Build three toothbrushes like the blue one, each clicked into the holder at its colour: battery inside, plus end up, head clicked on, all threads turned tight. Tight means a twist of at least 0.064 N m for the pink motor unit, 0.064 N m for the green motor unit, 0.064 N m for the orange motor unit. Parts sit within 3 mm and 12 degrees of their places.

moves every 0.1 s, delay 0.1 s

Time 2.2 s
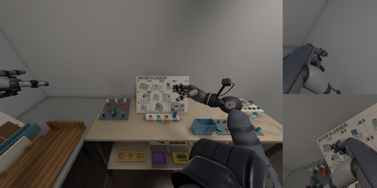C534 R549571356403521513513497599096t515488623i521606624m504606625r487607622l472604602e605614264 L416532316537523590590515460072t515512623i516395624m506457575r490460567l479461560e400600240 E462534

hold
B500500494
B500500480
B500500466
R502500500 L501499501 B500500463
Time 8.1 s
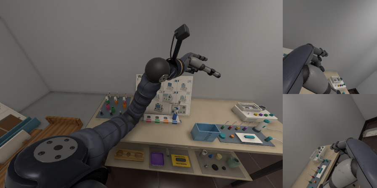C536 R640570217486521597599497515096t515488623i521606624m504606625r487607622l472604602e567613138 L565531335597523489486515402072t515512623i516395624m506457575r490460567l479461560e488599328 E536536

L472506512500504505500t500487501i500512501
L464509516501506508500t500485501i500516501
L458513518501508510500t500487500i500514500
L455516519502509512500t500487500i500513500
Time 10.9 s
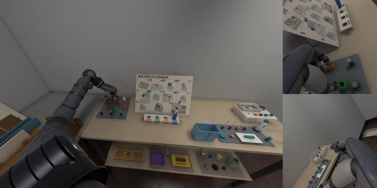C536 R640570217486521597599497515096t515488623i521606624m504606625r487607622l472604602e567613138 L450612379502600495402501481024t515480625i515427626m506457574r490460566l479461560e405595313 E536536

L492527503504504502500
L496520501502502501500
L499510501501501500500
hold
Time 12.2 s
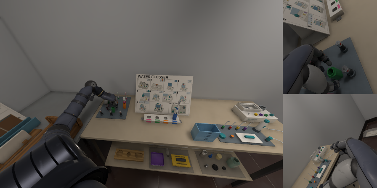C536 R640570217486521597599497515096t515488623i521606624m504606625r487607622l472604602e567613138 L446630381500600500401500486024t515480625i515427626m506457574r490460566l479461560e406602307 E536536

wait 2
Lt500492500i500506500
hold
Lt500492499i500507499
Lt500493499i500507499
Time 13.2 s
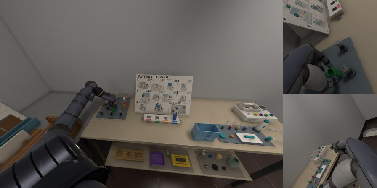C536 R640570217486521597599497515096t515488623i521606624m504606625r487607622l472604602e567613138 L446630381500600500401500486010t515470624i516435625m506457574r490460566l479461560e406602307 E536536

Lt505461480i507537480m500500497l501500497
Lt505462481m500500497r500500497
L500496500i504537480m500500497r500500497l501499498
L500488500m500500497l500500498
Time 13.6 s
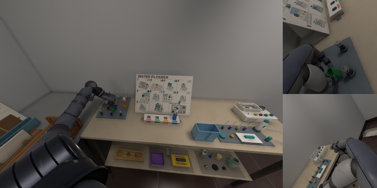C536 R640570217486521597599497515096t515488623i521606624m504606625r487607622l472604602e567613138 L446630381500600500401500486007t513468624i516437625m506456571r490460563l479461557e406602307 E536536

L503482499m500500497r500500497l500500498
L507481498500501500500m500500497r500500497l500500498
L515481496
L527481493500502500500t508463481m500500497r500499497l500499498
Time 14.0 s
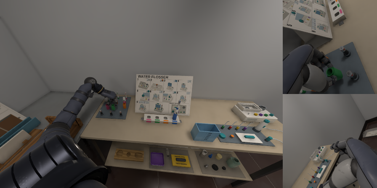C536 R640570217486521597599497515096t515488623i521606624m504606625r487607622l472604602e567613138 L448622380500600500401500487007t513468624i516436625m506456567r491460559l479460554e406600309 E536536

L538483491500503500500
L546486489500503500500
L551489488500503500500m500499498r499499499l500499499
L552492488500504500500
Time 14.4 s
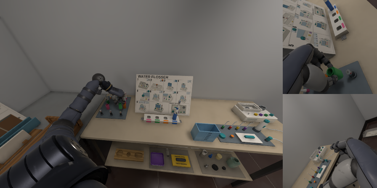C536 R640570217486521597599497515096t515488623i521606624m504606625r487607622l472604602e567613138 L466616376499600500400499491007t516468624i516436625m506456564r491459557l479459552e409599313 E536536

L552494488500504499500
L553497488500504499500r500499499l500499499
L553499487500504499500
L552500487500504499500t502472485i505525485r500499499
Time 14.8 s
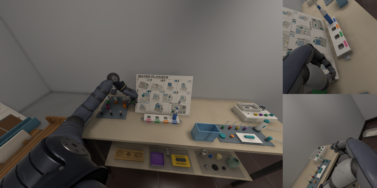C536 R640570217486521597599497515096t515488623i521606624m504606625r487607622l472604602e567613138 L490614371499600500400499498000t518457620i518449621m506455563r490458556l478458551e419601320 E536536

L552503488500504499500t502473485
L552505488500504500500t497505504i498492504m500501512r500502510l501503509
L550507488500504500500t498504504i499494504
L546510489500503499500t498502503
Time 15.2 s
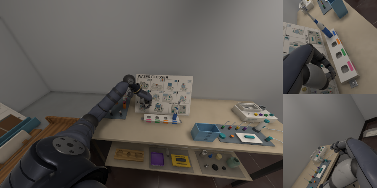C536 R640570217486521597599497515096t515488623i521606624m504606625r487607622l472604602e567613138 L513615365499600500400499504000t516458622i517446623m506457569r490459561l479460555e433604326 E536536

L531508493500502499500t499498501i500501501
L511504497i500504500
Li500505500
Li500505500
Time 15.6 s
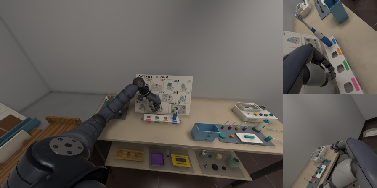C536 R640570217486521597599497515096t515488623i521606624m504606625r487607622l472604602e567613138 L523618363499600500400499507000t515458624i516445626m506456575r490459566l479461560e443606328 E536536

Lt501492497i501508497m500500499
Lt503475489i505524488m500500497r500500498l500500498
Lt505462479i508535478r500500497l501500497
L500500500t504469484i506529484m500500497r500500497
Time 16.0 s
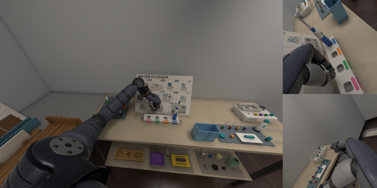C536 R640570217486521597599497515096t515488623i521606624m504606625r487607622l472604602e567613138 L523618363500600500400500506000t514457624i517448625m506456573r490459565l479461559e443606327 E536536

Lt504478490i505520490m500500497r500500497l501499497
Lt504488495i503512495m500500497r500500497
Lt503496497i502505498m500500497l500500498
L492495500t502500498i501501499m500500499r500500499
L482489500500499500500t501511500i499491501m500500503r500500502l500500502
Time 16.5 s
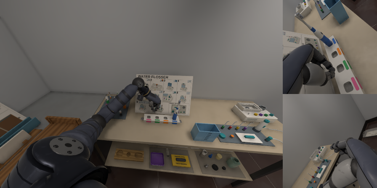C536 R640570217486521597599497515096t515488623i521606624m504606625r487607622l472604602e567613138 L523618363500600500400500506000t514456623i518447625m506456569r490459561l479460555e443606327 E536536

L471484500500497499500t501521500i499481501m500500506r500501503l500501503
L462479500501496499500t500521501i498481501r500502503
L457476501501494498500i498488500r500500502l500501502
L455476502501491497500i499496500r500500502l500500502
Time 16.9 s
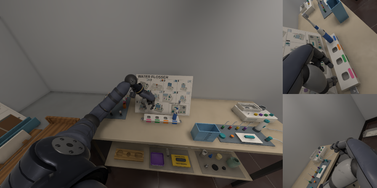C536 R640570217486521597599497515096t515488623i521606624m504606625r487607622l472604602e567613138 L511611363501600501400501503015t515474623i517431626m506456573r490461563l479461557e433604326 E536536

L454477504501490497500t500501500i499500499
L453477505501489497500r500500502e468492485
L453479509501488497500i499501500r500499501e472495483
L453483513501487497500t501499501e477497483
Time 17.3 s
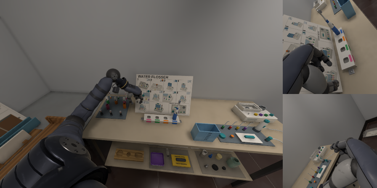C536 R640570217486521597599497515096t515488623i521606624m504606625r487607622l472604602e567613138 L491600364506600503401506487022t514479624i515428626m506456574r490461565l479461559e417600320 E536536

L457489519502486497500
L463496526502487497500
L473505534502487497500
L483512541502487497500
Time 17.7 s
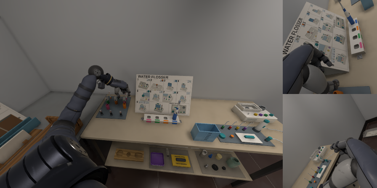C536 R640570217486521597599497515096t515488623i521606624m504606625r487607622l472604602e567613139 L472595373510599508406512468021t515478624i515428626m506456574r490460566l479461559e410600314 E536536

L491516546502486497500
L497516549502486496500
L502514549502488496500
L506511547502489497500
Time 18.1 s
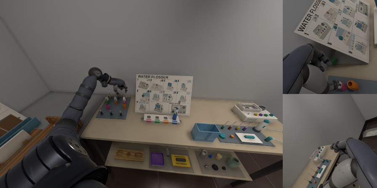C536 R640570217486521597599497515096t515488623i521606624m504606625r487607622l472604602e567613138 L467601392514598512416518450021t515478624i515428626m506456574r490460566l479461559e412600316 E536536

L514514541503489498500
L523520534503490498500t500499500
L531526526502492498500
L536529521502493498500
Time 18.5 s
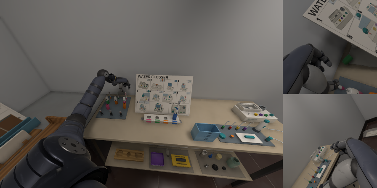C536 R640570217486521597599497515096t515488623i521606624m504606625r487607622l472604602e567613138 L472608411516597517425523437021t515478624i515428626m506456574r490460566l479461559e421600322 E536536

L535529516
L531526511501498499500
L525521508
L519517506
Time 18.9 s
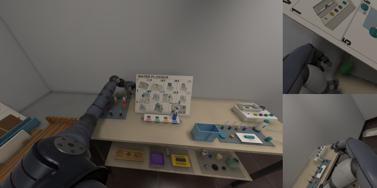C536 R640570217486521597599497515096t515488623i521606624m504606625r487607622l472604602e567613138 L486620418516597519431525433020t515477624i515428626m506456574r490460566l479461559e433605325 E536536

L514512504
L511510503
L510509503
L509510502
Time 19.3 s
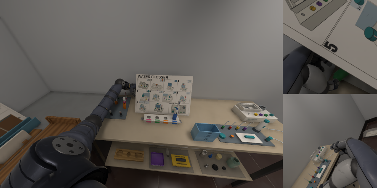C536 R640570217486521597599497515096t515488623i521606624m504606625r487607622l472604602e567613138 L493626421517597520431526433020t515477624i515428626m506456574r490460566l479461559e438607326 E536536

L505507501
hold
L500500500
hold
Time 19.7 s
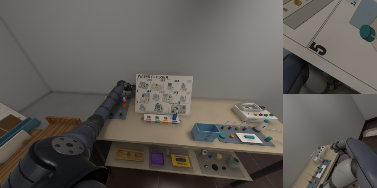C536 R640570217486521597599497515096t515488623i521606624m504606625r487607622l472604602e567613138 L495629421517597520431526433020t515477624i515428626m506456574r490460566l479461559e440607326 E536536

hold
L501504501
L503510502500501500500
L503514503
L503513503
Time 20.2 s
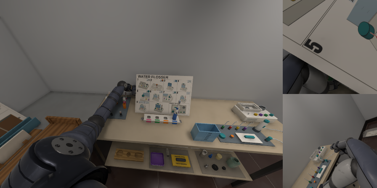C536 R640570217486521597599497515096t515488623i521606624m504606625r487607622l472604602e567613138 L496632422517597520430526433020t515477624i515428626m506456574r490460566l479461559e442608326 E536536

L502510502
L502508502
hold
hold
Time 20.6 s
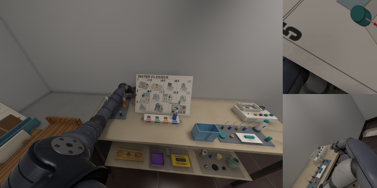C536 R640570217486521597599497515096t515488623i521606624m504606625r487607622l472604602e567613138 L497636423517597520430526433020t515477624i515428626m506456574r490460566l479461559e443608326 E536536

L500500500
hold
Lt500498500i500504500
Lt500495500i500507500
Li500508500
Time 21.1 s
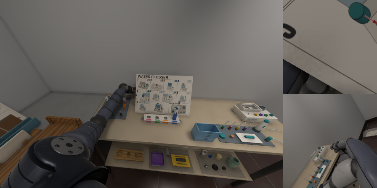C536 R640570217486521597599497515096t515488623i521606624m504606625r487607622l472604602e567613138 L497637423517597520430526433019t515476624i515430626m506456574r490460566l479461559e443608326 E536536

Lt500495500i501508500
Lt500496500i501508500
Lt500498499i501505498
Lt500491497i501511496m500500498r500500498l500500499
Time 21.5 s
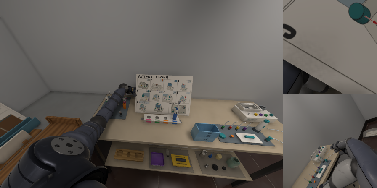C536 R640570217486521597599497515096t515488623i521606624m504606625r487607622l472604602e567613138 L497636423517597520430526433012t515473625i515436627m506456574r490460566l479461559e443608326 E536536

Lt501484495i502516494m500500497r500500497l501500497
Lt502481494i503517494
Lm500500497r500500497l501499497
Lt502482495m500500497r500500497l501499497
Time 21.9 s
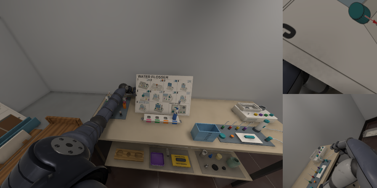C536 R640570217486521597599497515096t515488623i521606624m504606625r487607622l472604602e567613138 L497637423517597520430526433010t515472624i516438626m506456571r490460563l479461556e443608326 E536536

Li502517494m500500497
Lm500500497r500500497l500500498
L499497499
L498494499t503483495m500500497r500499497l500500498
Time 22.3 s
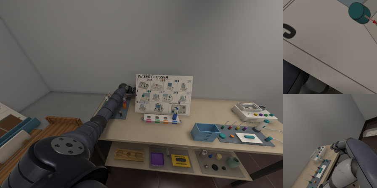C536 R640570217486521597599497515096t515488623i521606624m504606625r487607622l472604602e567613138 L497636423517597520430526433010t515472624i516438626m506456567r491460559l479460554e443608326 E536536

L498492499
L498491498m500500497l500499498
L498489497r499499498
L498488497
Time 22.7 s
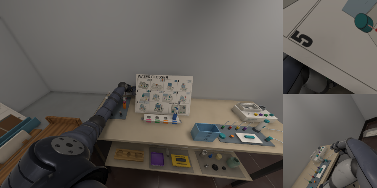C536 R640570217486521597599497515096t515488623i521606624m504606625r487607622l472604602e567613138 L496633422517597520430526433010t516472624i516438625m507456564r491459557l479460552e442608326 E536536

L498491498m500499498r499499499l500499499
hold
hold
L495495498
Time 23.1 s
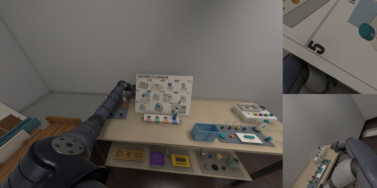C536 R640570217486521597599497515096t515488623i521606624m504606625r487607622l472604602e567613138 L496630422517597520430526433011t516472624i516438625m507455562r490458556l478459551e441607326 E536536

L490488495
L485483492
L481480491
L475476489
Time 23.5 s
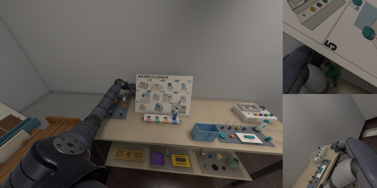C536 R640570217486521597599497515096t515488623i521606624m504606625r487607622l472604602e567613138 L491624419517597520430526433011t516472624i516438625m507455562r490458556l478459551e437607325 E536536

L470473488e478495494
L466473488
L465475487
L465477485500502500500
